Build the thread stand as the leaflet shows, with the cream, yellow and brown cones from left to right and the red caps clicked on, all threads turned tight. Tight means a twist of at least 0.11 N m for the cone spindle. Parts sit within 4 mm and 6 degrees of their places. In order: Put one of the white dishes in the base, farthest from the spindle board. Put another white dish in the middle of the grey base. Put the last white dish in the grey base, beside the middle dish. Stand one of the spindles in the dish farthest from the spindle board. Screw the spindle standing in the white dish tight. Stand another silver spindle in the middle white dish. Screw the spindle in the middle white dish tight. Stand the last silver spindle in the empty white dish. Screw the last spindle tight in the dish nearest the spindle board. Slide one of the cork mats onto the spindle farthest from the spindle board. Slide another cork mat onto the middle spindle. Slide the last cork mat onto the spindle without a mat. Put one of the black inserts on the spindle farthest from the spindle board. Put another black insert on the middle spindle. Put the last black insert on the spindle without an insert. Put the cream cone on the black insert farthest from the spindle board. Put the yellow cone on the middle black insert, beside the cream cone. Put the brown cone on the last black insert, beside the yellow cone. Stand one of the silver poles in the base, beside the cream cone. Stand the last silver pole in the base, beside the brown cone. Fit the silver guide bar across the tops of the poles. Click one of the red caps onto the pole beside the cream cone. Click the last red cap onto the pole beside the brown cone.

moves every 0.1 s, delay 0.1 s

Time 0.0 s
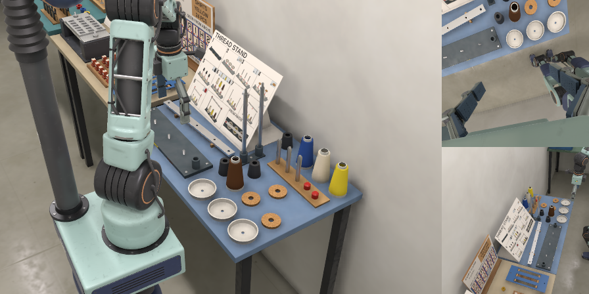C538 R470707553501600499550499413138e465595477

hold
B500501500
B500505500
B499510500
B499516500
B499521500
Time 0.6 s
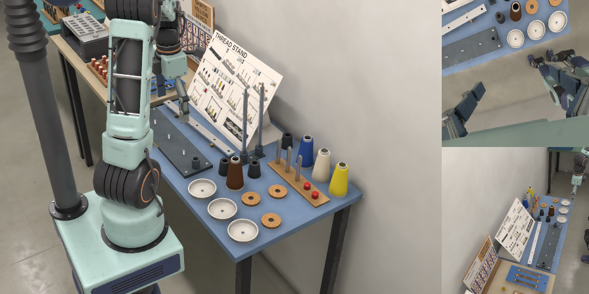C538 R470707554501600500550499413138e464595479

B499525500
B499528500
B498531500
B498534500
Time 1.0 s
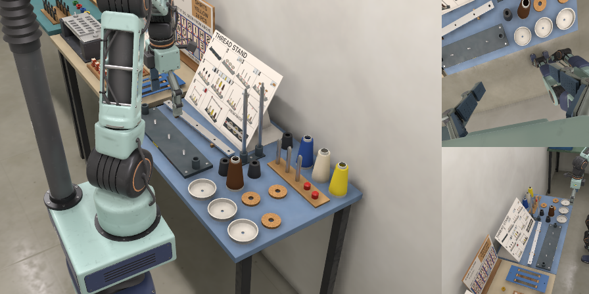C538 R464707564501600499550499413138e458595487

B498536500
B498536500
B498537500
B499536500
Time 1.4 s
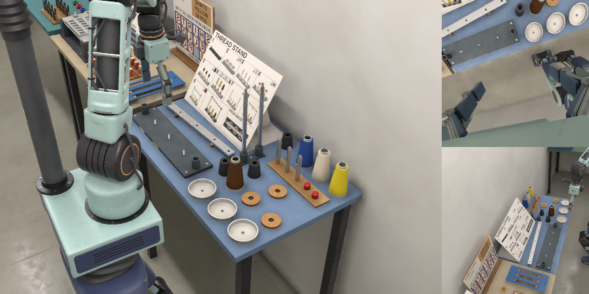C538 R455707577501600499550499413138e450595500

B499535500
B498533500
B498530500
B499527500
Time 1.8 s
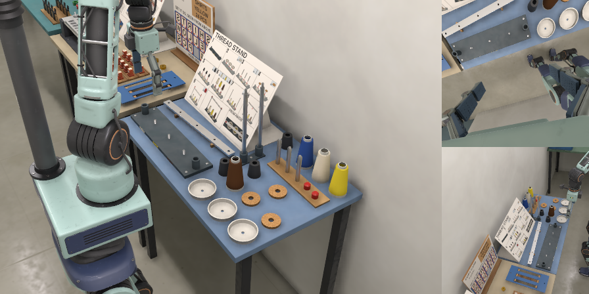C538 R447707590501600499550499413138e442595513

B499523500
B499519500
B499514500
B499509500
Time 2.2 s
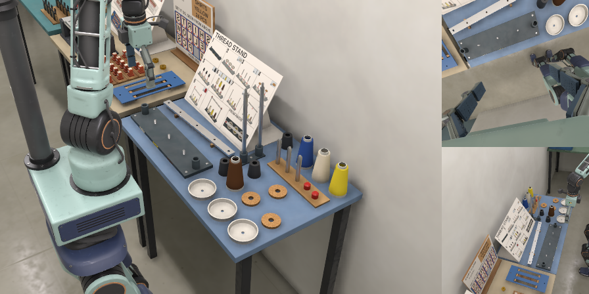C538 R442707599501600499550499413138e436595522

hold
hold
hold
hold
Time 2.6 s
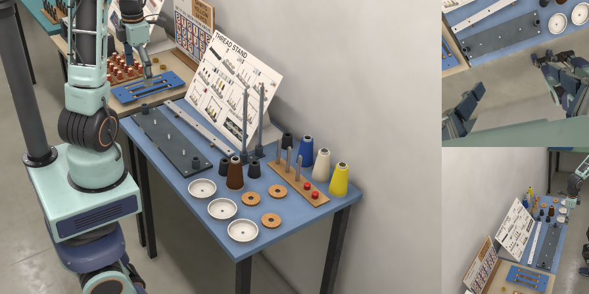C538 R440707600501600499550499413138e435595524

hold
R504506496500501500468
R509513492500502500500
R517523486500504500500
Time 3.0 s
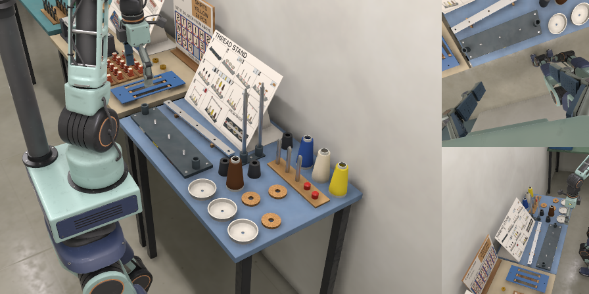C538 R441708600501600499549499413136e435595524

R522532480500505500500
R524536478500507500500
R526537477500508500500
R526537477500509500500
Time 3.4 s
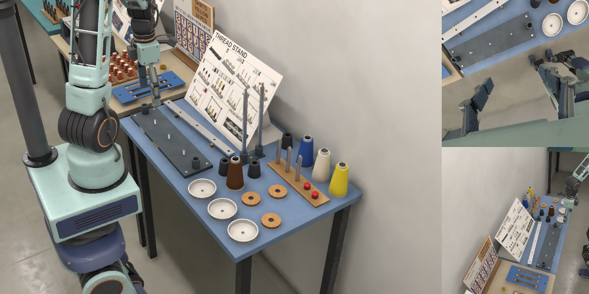C538 R448718593500600499544499410106e438596525

R527537477500510499500
R526537478500510499500
R526538478500511500500
R527538477500511500500
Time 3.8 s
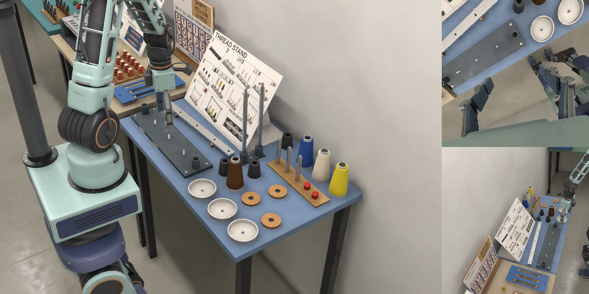C538 R461737583500600499529499404106e444599530

R527537477500511499500
R526537477500510499500
R526537477501510499500
R525537478501509499500
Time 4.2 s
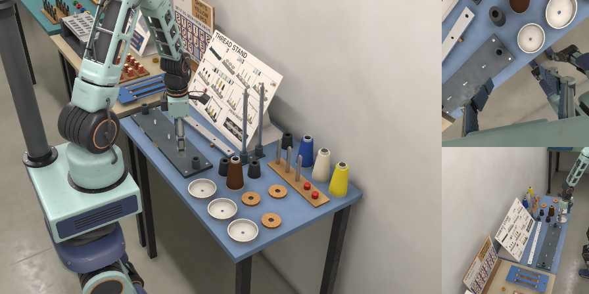C538 R472753573500600499513499401106e455605538

R525537477500508499500
R525535478500507500500
R522531480500506500500
R516523486
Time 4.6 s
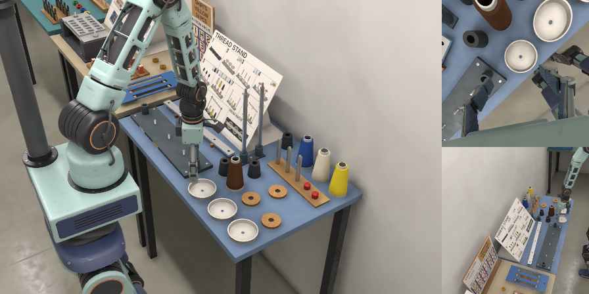C538 R483769563499600500501500400106e469615543

R510514492500502499500
R504506496
hold
hold
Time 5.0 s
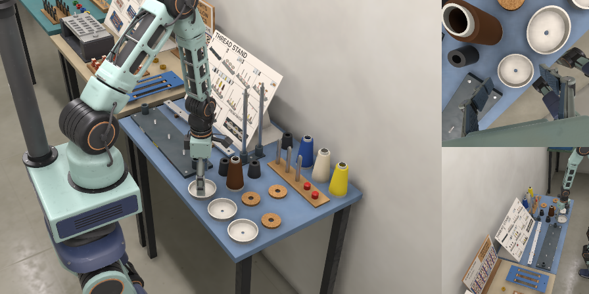C538 R488776559500600500497500400106e476621545

hold
R500505500
R499511501
R499515501
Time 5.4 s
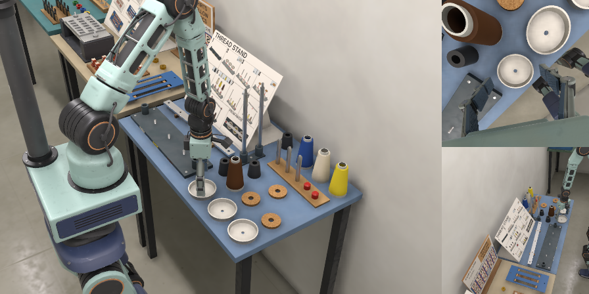C538 R488777559500600500497500400106e476621545

R500515500
R500511500
R500507500
hold
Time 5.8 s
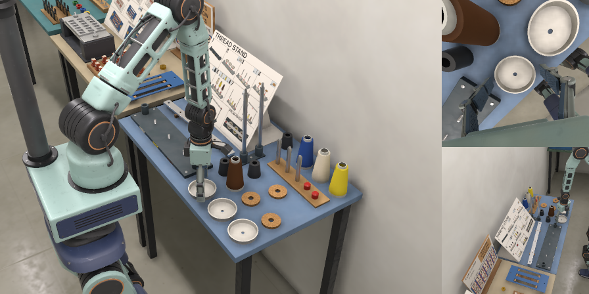C538 R488783559500600499497499400106e478627549

R500501500
R500500500500499500476
hold
hold
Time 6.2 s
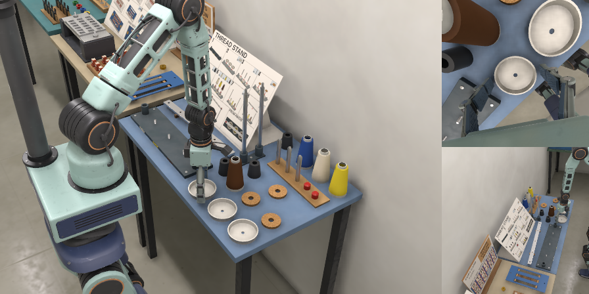C538 R488784559500600500497500400105e478627549

hold
hold
hold
R500500500500501500492
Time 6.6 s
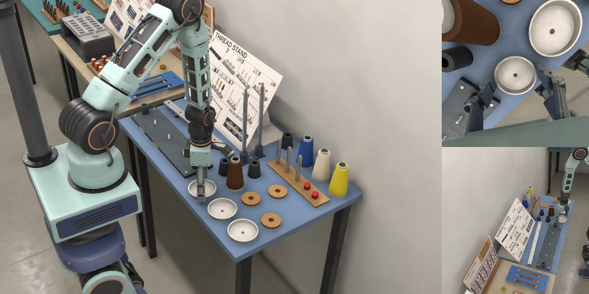C538 R488784559500600500498500400088e478627549

hold
hold
hold
hold
R499491501
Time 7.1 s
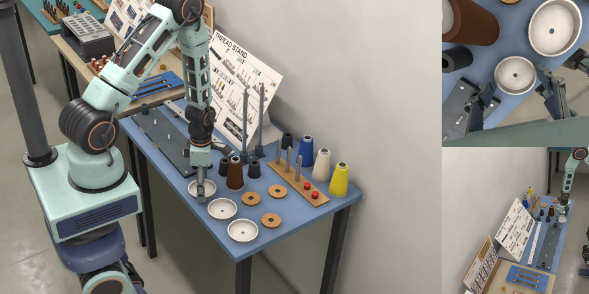C538 R488784559500600500497500400088e478627549

R498481502
R492471509
R484466517
R477470527
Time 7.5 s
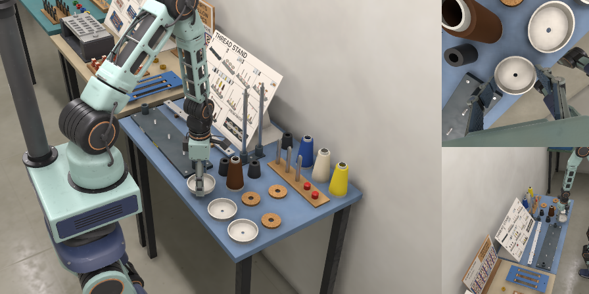C538 R486776561500600500497500400088e474621546

R472476536
R471485542
R473492545
R476498547e482507519
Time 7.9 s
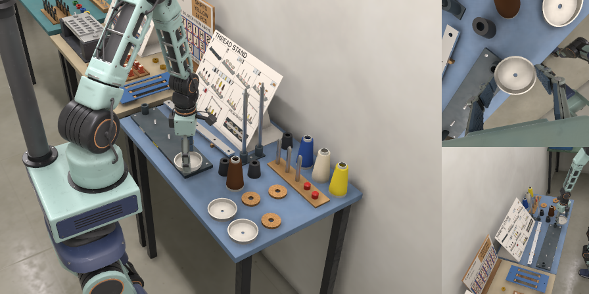C538 R475766575500600499497499400088e458614549

R478502549
R480506550
R481508550
R482509550
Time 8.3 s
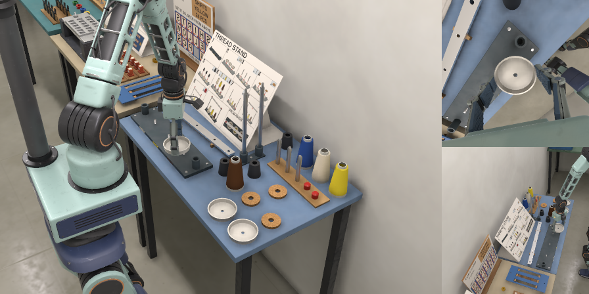C538 R465766596500600499497499400088e450618559

R481509550
R480508549
R479506549
R478505549
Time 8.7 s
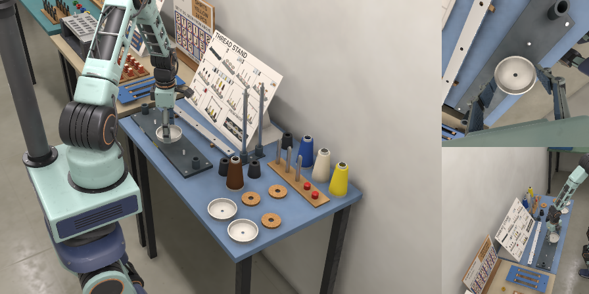C538 R457770617500600499497499400088e443628570

R477504548
R476503546
R477503541
R483503530
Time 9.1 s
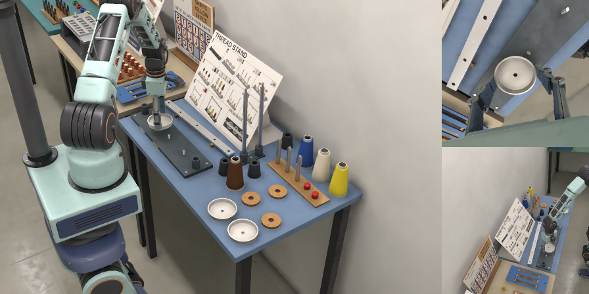C538 R447772638501600499497499400088e436640578

R490503518
R496501508
hold
hold
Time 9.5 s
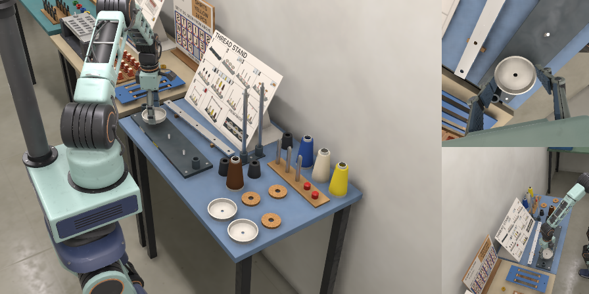C538 R441773647501600499497499400088e433646581

hold
R500500500
R500502500
R500505500
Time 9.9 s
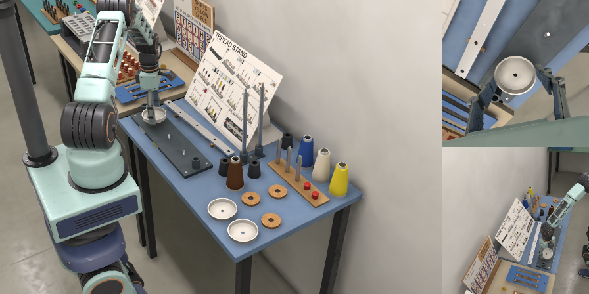C538 R441773647501600500497500400088e433646581

R501506500
R501506500
R501506500
R500506500
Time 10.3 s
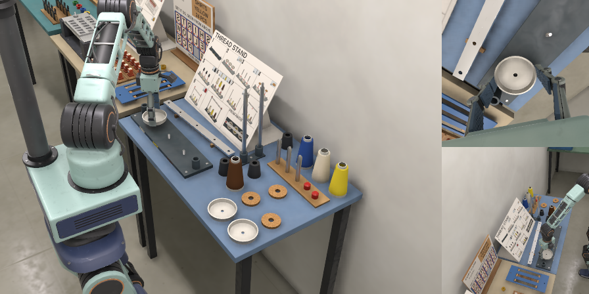C538 R442776647501600499497499400088e433648582

R500505500
R500505500
R500506500
R500506500
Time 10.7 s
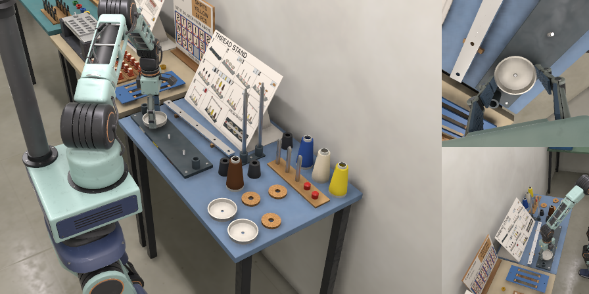C538 R442778647501600500497500400088e433649583

R500506500
R500505500500500500514
R500503500
hold
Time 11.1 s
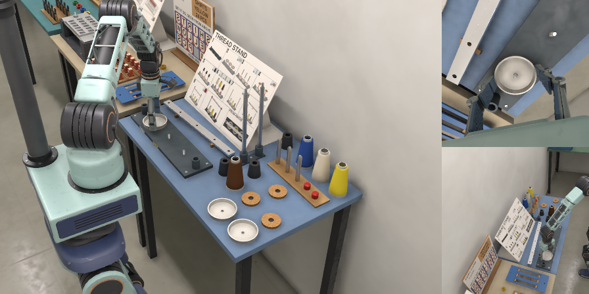C538 R442780647501600499497499400089e433651583

hold
hold
hold
R500494500
R501487497500500500504
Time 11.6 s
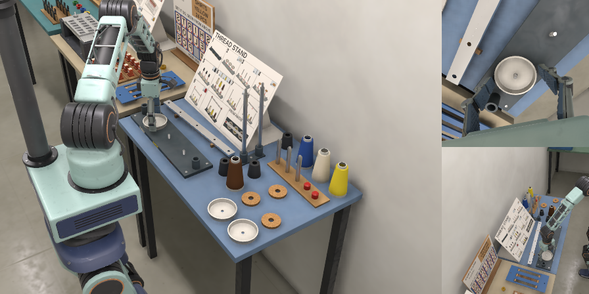C538 R442780647501600499497499400102e433651583

R507483487
R514483475
R520486464
R523489456e518469481
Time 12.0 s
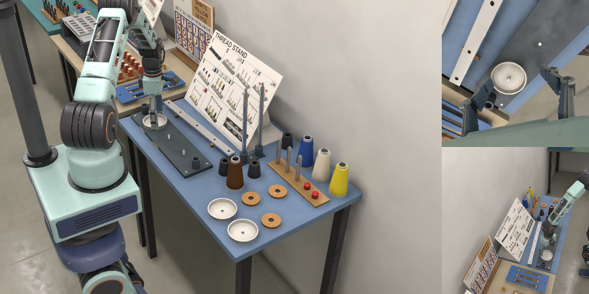C538 R446773640501600500497500400106e435643580

R525492453499501500500
R526494452499502500500
R526495452
R526496452499501500500
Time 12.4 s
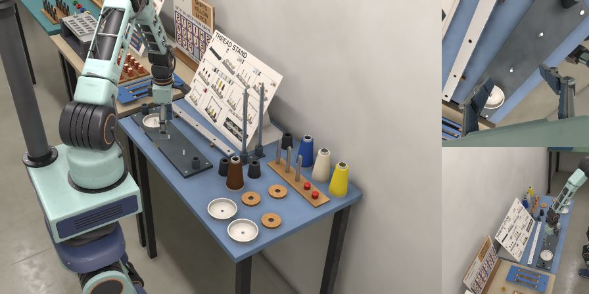C538 R457770620501600500495500400106e443630571

R526496452499501500500
R526497453499501500500
R526498454499502500500
R526498454
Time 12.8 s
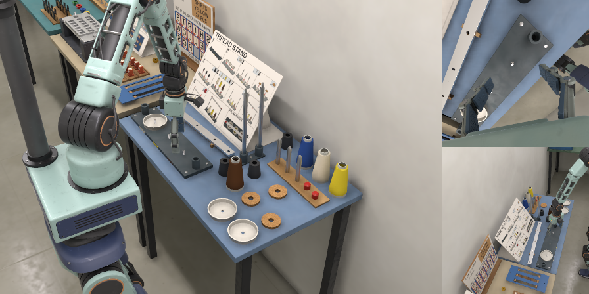C538 R468769599500600500494500400106e451622562

R527499452499501500500
R528501452499501500500
R527504453499502500500
R526505454
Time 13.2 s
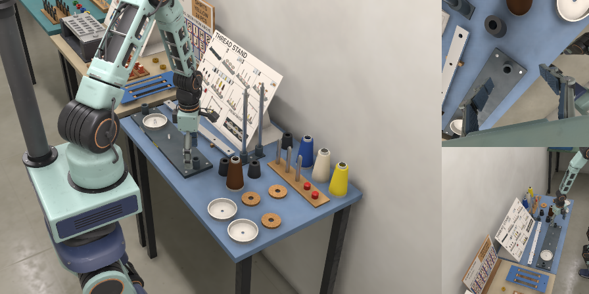C538 R478768581500600500492500400106e461617553

R526506453500501500500
R526508453500501500500
R527509453
R526509454499501500500
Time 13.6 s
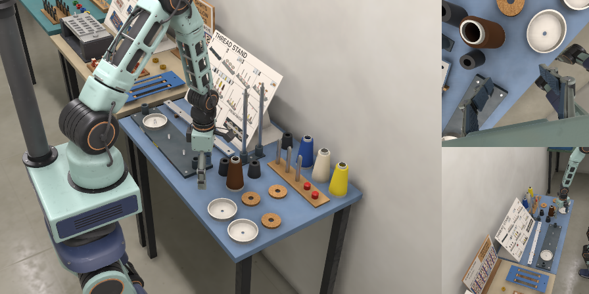C538 R491772558500600500490500400106e473617542

R525509455
R523509458
R517506470500501500500
R511504481
